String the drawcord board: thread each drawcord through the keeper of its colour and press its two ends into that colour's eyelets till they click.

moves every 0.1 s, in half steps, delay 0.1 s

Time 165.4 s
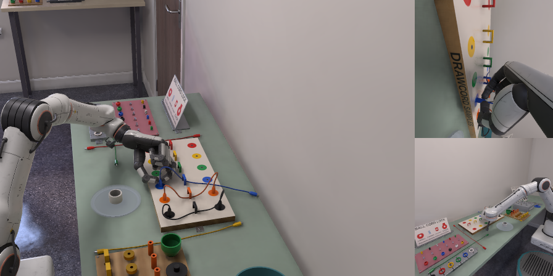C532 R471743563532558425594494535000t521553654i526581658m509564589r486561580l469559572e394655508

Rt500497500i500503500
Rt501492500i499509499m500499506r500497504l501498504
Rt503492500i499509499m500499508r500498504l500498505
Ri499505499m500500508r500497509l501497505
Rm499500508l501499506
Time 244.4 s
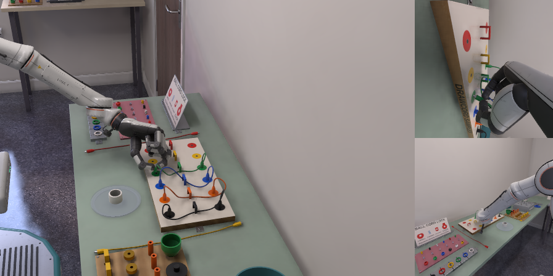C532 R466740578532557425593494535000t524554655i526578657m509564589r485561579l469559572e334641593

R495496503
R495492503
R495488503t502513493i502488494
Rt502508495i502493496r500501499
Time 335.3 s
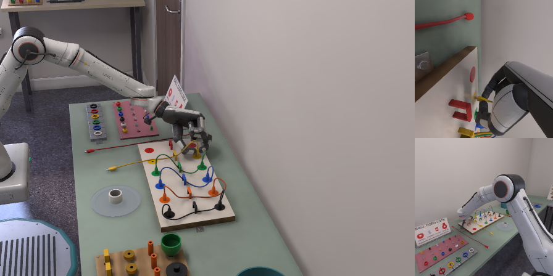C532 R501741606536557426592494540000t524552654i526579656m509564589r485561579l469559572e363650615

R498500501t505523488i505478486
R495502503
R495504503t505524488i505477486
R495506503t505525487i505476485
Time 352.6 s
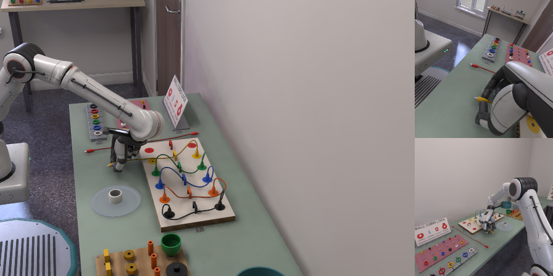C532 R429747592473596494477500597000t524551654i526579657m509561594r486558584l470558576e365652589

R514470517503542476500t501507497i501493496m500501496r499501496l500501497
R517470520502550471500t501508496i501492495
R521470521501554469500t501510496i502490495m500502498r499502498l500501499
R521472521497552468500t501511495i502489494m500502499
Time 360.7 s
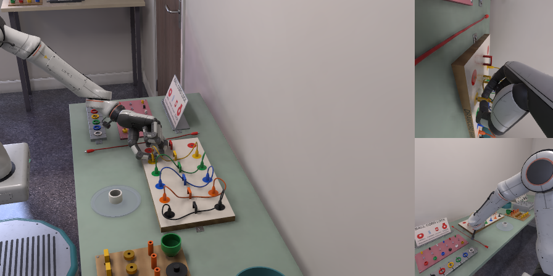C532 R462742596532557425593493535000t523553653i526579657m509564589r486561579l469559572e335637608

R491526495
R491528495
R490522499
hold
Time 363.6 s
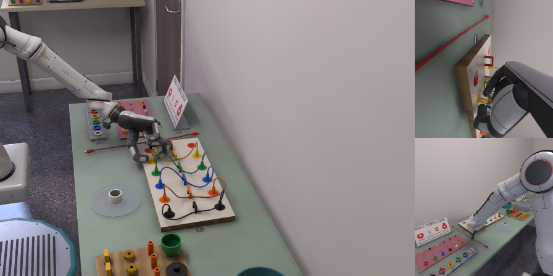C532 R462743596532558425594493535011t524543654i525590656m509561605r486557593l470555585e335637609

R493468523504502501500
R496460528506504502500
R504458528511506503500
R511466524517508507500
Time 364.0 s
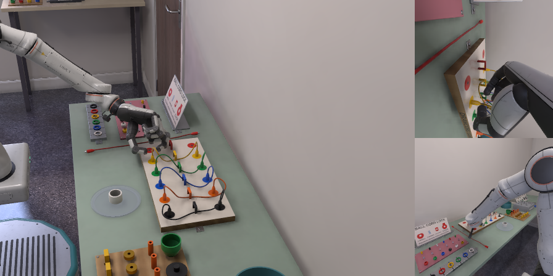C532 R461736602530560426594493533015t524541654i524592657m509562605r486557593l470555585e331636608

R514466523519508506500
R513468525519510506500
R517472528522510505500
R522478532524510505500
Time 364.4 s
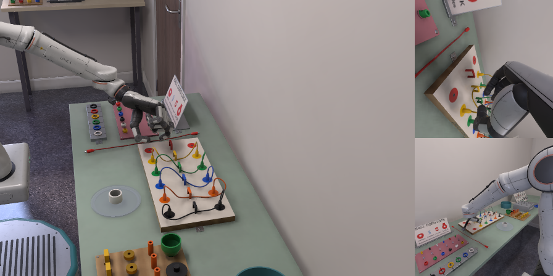C532 R463731607523570433596493526015t524540654i524592657m509562605r486557593l470555585e331636608

R524480532525512506500
R525482535528512504500
R533488550536516505500
R545494566547520504500
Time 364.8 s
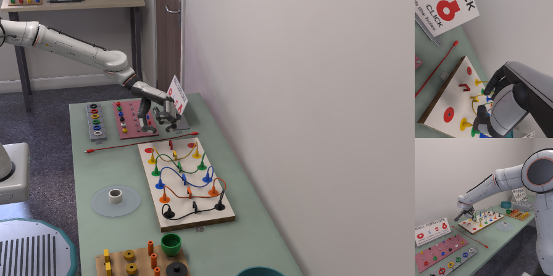C532 R469727617514585449599493515015t524540654i524592657m509562605r486557593l470555585e337638610

R551498574552522501500
R551500574551522499500
R545510570549522498500
R543526565546520499500
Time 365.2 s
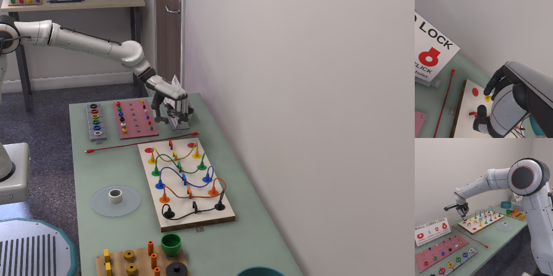C532 R478727633506597477600493498015t524540654i524592657m509562605r486557593l470555585e346641613

R536552555540518500500
R527572542534516500500
R518570529525512501500
R511554518516508501500
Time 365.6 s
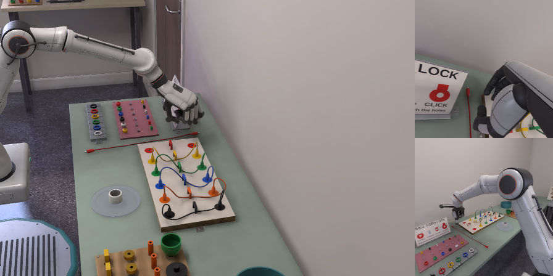C532 R487740649503600508598498481015t524540654i524592657m509562605r486557593l470555585e358647616

R504530507511504499500
hold
hold
R498498499
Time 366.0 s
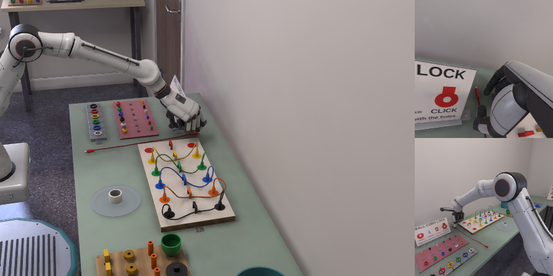C532 R488746651503599514598500478015t524540654i524592657m509562605r486557593l470555585e359648616

R500500500
R502504501498502499500
R502510501496506501500
R504516501496508501500
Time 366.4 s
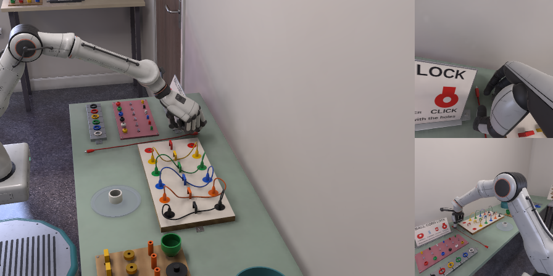C532 R489746651503599513597500477015t524540654i524592657m509562605r486557593l470555585e360649617

R504520501496508501500
R502520501
R500518500498502499500
R500512500
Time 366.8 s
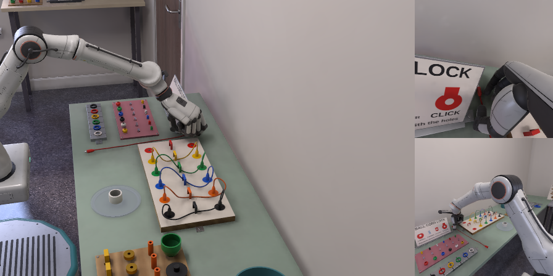C532 R490751651503599511596500473015t524540654i524592657m509562605r486557593l470555585e362651618

R498508499
hold
R499500498
hold
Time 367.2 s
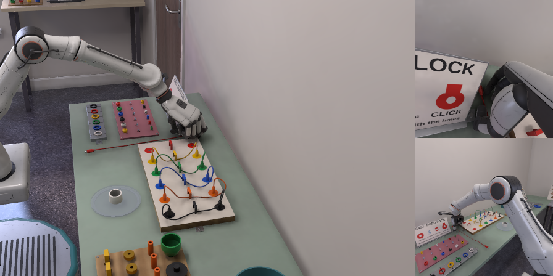C532 R490753651504599510596499472015t524540654i524592656m509562605r486557593l470555585e363651619

hold
R498500499t500504500i500498500
Rt500506500i500496500
hold
Ri500496500
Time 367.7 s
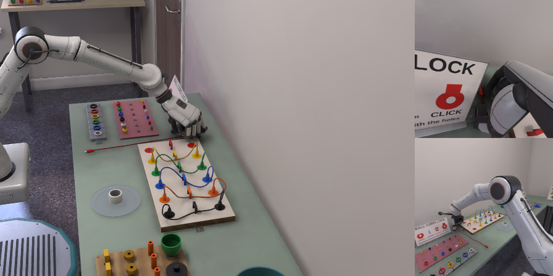C532 R490753651504599510596499472011t524544654i525591656m509562605r486557593l470555585e363651619

Ri500496500
Rt500501500i500496500
Rt500502500i500496500
Rt500503500i500496500
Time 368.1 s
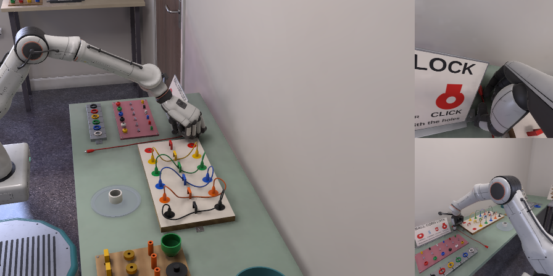C532 R490753651504599510596499472006t524547654i525587656m509561605r486557593l470555585e363651619

Rt500503500i500496500
Rt500503500i500496500
Rt500503500i500496500
Rt500503500i500496500
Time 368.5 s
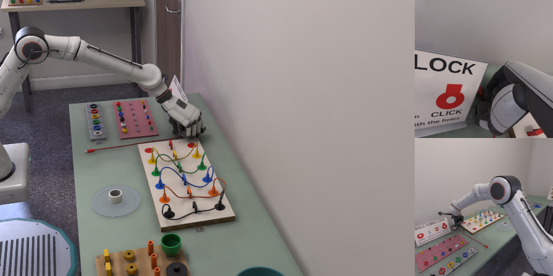C532 R490753651504599510596499472000t524550654i526582656m509561605r486557593l470555585e363651619

Rt500503500i500496500
Rt500503500i500496500
Rt500504500i500496500
Rt500504500i500495500
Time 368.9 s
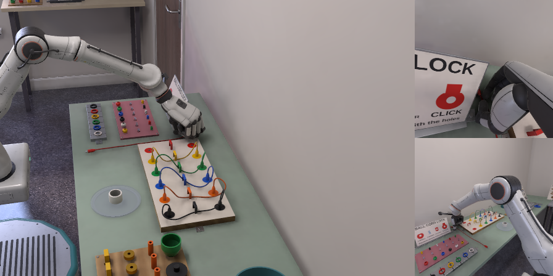C532 R490753651504599510596499472000t524554654i526579656m509561605r486557593l470555585e363651619

Rt500504500
Rt500504500i500495500
Rt501504500i501495499
Rt500501499i500498499
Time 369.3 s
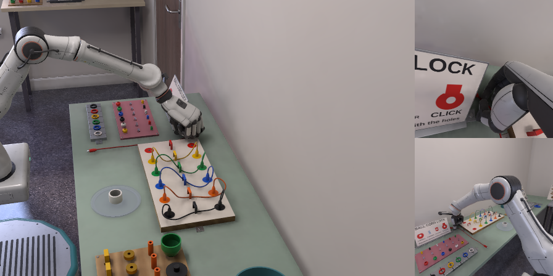C532 R490752651504599510596499472000t524556655i526576658m509561605r486557593l470555585e363651619

Rt501504498i501496498m500500499r500500499l500501499
Rt501507496i501492496m500500496r500500496l501500496
R498500499t502510495i502490495m500500495r500500496l501500496
R498494499m500500495r500500496l501501496
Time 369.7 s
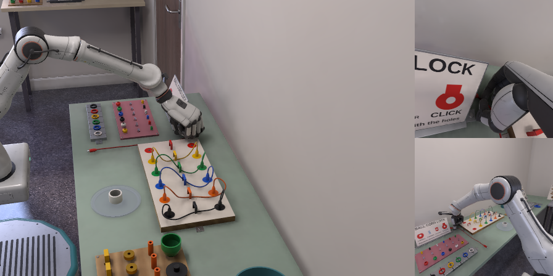C532 R490753651504599510596499472000t524557655i526576657m509561603r486557592l470556583e363651619

R498486499m500500495r500500496l501501496
R495472494500504500500t501510495m500500496r500501496
R491460489500508500500m500500496r500501496l500501497
R481448480500514500500m500500496r499501496l500501497
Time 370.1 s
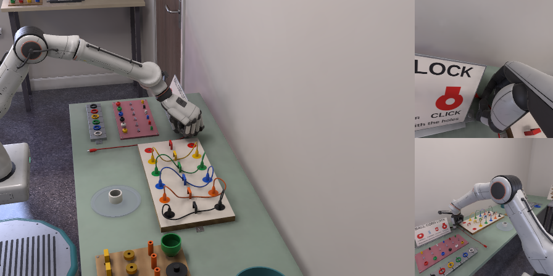C532 R489749650504599510595500470000t525557655i527575657m509562596r486558586l470556578e361650618

R470442468500522500500t501507496i501493496m500500496r499501496l500501497
R460446459500528500500t501506497i501494497m500501496r499501496l500501497
R452458452499534502500t501507496i501493496m500501497
R443474447499540502500t501508496i501492496m500502498r500502498l500501498
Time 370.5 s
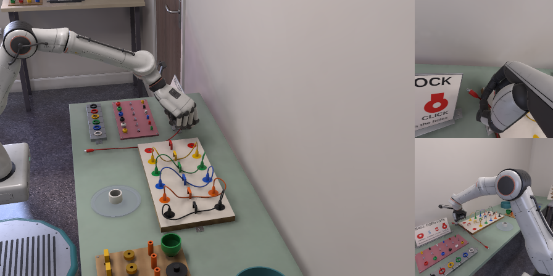C532 R482738643506599510589499454000t524557655i527575657m509562591r486559581l469558574e352644615

R439490446498542501500t501509495i501491495r500502499
R435500445498544501500t501510495i502491495m500501499r500502499
R433504444499546502500
R432506442499548502500
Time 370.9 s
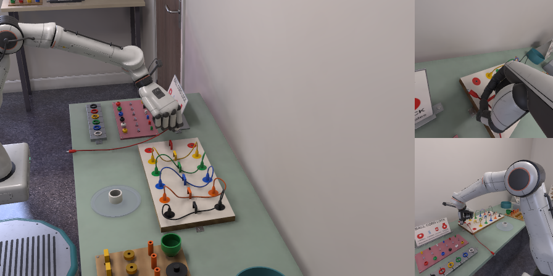C532 R469736631509599508569500428000t524557655i526575657m509564589r486561579l469559572e343640613

R434506442497546503500
R444510450497542503500
R462518459499538504500
R485530473499530504500
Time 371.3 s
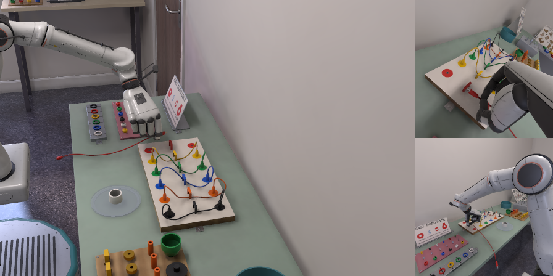C532 R458737621511599506545500411000t524557655i527575657m509564589r486561579l469559572e340639612

R507538485497520503500
R517534493498512501500t501508496i501492496
R514526496499508502500t501509495i501491495
R507512498t501510495
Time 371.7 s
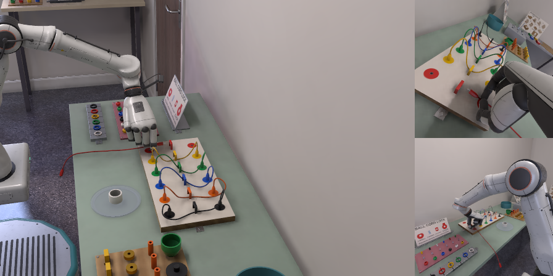C532 R458745617510599503528500404000t524557655i526575657m509564589r486561579l469559572e348642614

Rt501507496i501493496
Rt501505498i501495498
hold
Rm500500501
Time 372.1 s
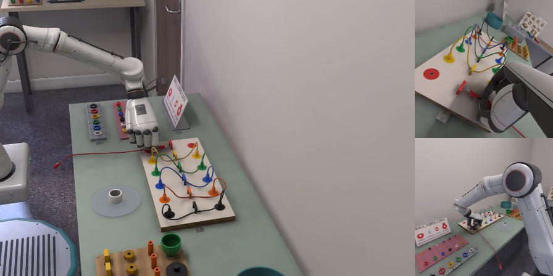C532 R459746617510599503527500404000t524556655i526575658m509564589r486561579l469559572e349642614

Ri501495497r500500501l501500501
hold
hold
hold
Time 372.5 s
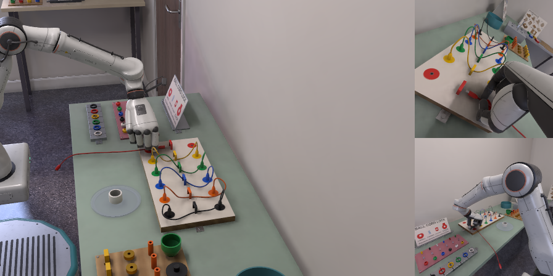C532 R459746617510599503527500404000t524556655i526575658m509564590r486561580l469559573e349642614

hold
hold
hold
hold
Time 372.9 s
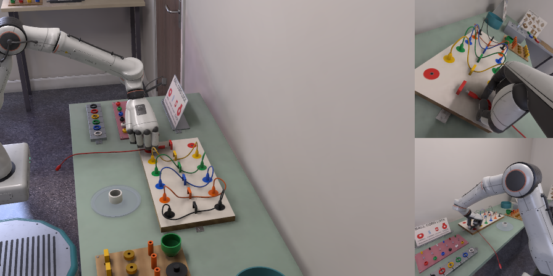C532 R459746617510599503527500404000t524556655i526575658m509564590r486561580l469559573e349642614

hold
hold
hold
R506498502
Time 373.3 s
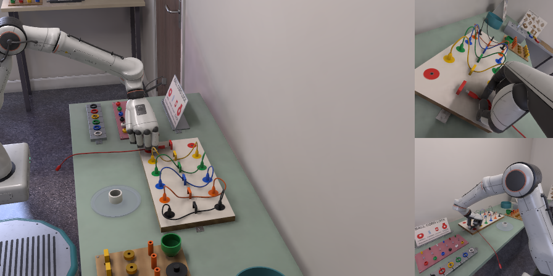C532 R459746617510599503527500404000t524556655i526575658m509564590r486561580l469559573e349642614

R511500503
R517500505
R521500506
R523498507
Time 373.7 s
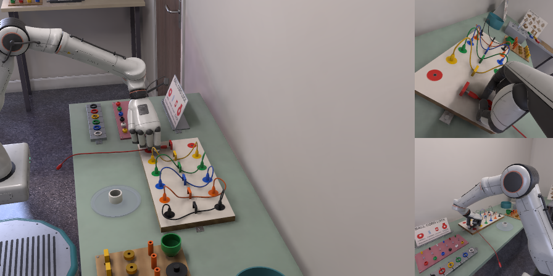C532 R462746618510599503527500404000t524556655i526575658m509564590r486561580l469559573e352644616

R522500505501500498500
R522498505
R520500504
R518500503
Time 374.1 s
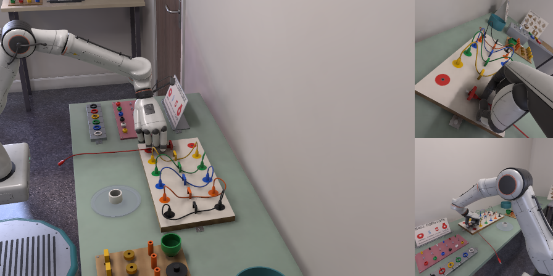C532 R467747619510599503527500404000t524556655i526575658m509564590r486561580l469559573e356646617

R518500503
R514500502
R508498500
R502498499
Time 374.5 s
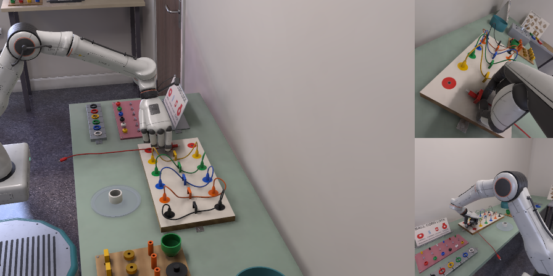C532 R471747620510599503527500404000t524556655i526575658m509564590r486561580l469559573e358648618

hold
hold
R498498499
hold
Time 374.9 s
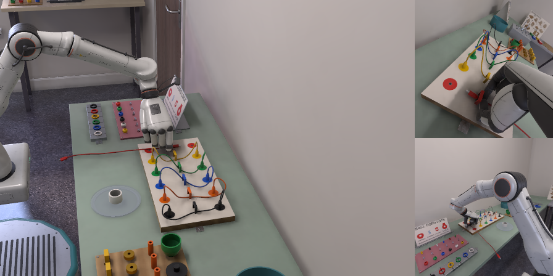C532 R471747620511599503527500404000t524556655i526575658m509564590r486561580l469559573e359648618

hold
hold
Rt501505497i501496497m500499501
Rt500500498i500501498m500497505r500498503l501499502
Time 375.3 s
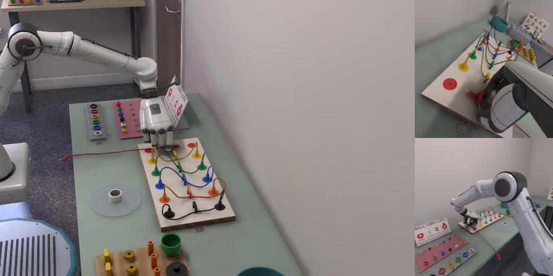C532 R471747620511599503527500404000t524556655i526575657m509564590r486561580l469559573e358648618

Rt500494499i499507499m500499511r500498505l501497507
Rt500491500i499510500m500499512r500497511l501497510
Rt500492501
Rm500499504r500499506l500500505
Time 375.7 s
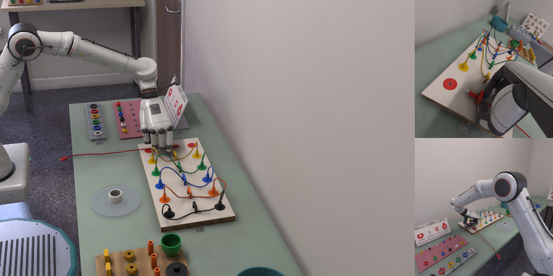C532 R471747620511599503527500404003t524549655i526585657m509561603r486557591l470556583e358648618

Rm499501503r500500503l500500502
hold
R498494499m500501501
R498484499
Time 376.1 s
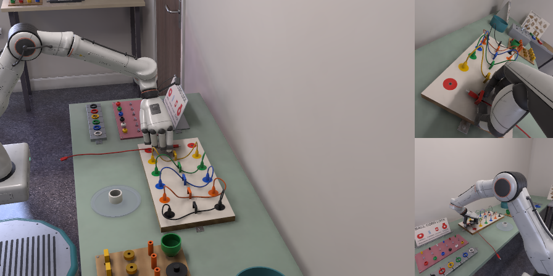C532 R471747620511599503527500404006t524547655i526586657m509562605r486557594l470556585e358648618

R492470498500502500500
R474450496499504502500
R449436495499504502500
R423432493499506504500
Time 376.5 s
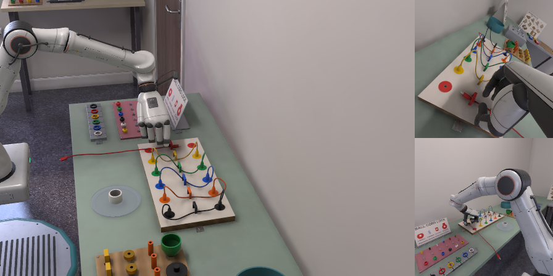C532 R467739620510599503526500403006t524547655i526586657m509562605r486557594l470556585e355646617

R402444491498510506500
R388466489498510508500
R380488489500510508500
R376498487500510508500
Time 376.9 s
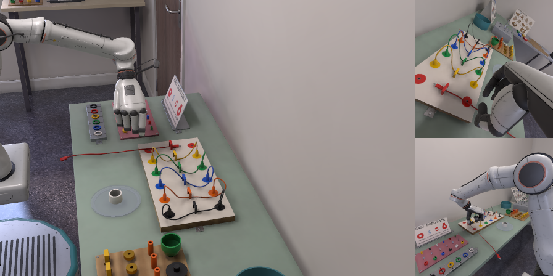C532 R442729617507600502518500402006t524547655i526586657m509562605r486557594l470556585e334637611

R374502487498510508500
R376510487500510508500
R388526489500508508500
R405554490500508508500
